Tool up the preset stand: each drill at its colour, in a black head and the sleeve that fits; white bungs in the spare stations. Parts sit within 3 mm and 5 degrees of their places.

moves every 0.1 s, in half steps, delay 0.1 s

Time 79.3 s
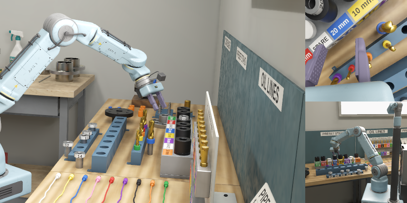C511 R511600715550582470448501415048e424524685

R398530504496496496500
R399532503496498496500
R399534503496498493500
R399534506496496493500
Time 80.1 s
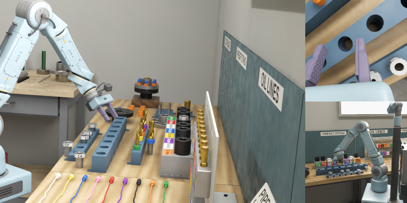C511 R466614718560574469453501412048e404515690

R415534502497498494500
R440530503497500497500e501506518
R469522502499500499500
R489512500
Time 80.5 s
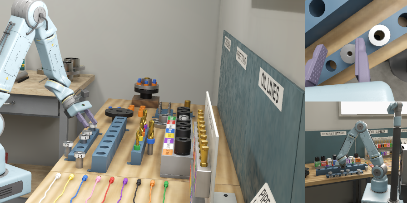C511 R450621719563571468455501411048e402516694

hold
R500500500
hold
R501502501500500500497
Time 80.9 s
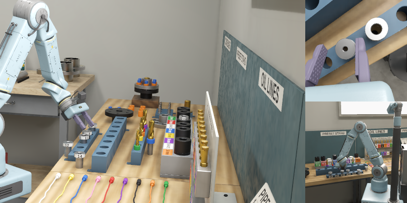C511 R449622718563571469455501411048e402516694

R503510503
R501516504
R500520503
R501520501
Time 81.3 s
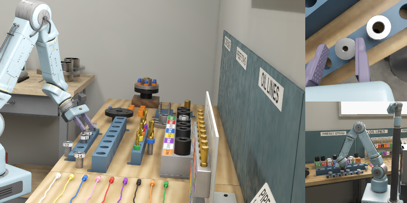C511 R450625719563571468455501411045e405518697

R503516503
R503508506
hold
hold
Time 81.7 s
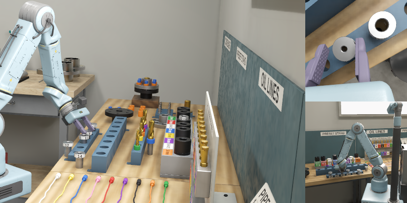C511 R450627720563571468455501411045e407519699

R501500501500500500460
R501500501500500500460
R501500501500500500460
R501500501500500500464
hold
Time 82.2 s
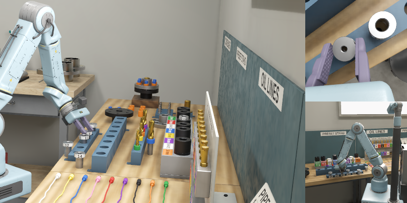C511 R450627720563571468455500411035e407519699

R500484500
R500464500
R500438500
R504418502
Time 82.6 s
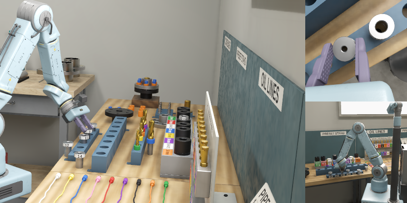C511 R450622720563571468455500411035e401516694

R527420508500498500500
R555434518500494500500
R578450526500494500500
R589460529500494500500
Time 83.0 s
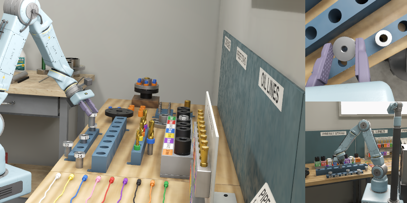C511 R458606723564571470457500410035e397512687

R594468531500492500500
R596472531501492499500
R596472531501492499500
R596476531500492500500
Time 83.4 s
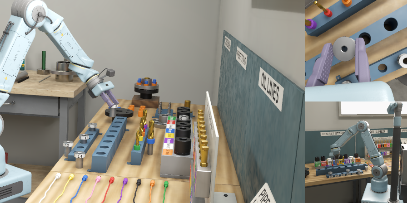C511 R479599729565571473462500408035e406516690

R595476532500490497500e555526512
R599476534500490497500
R598478532500492500500
R596480534500492500500
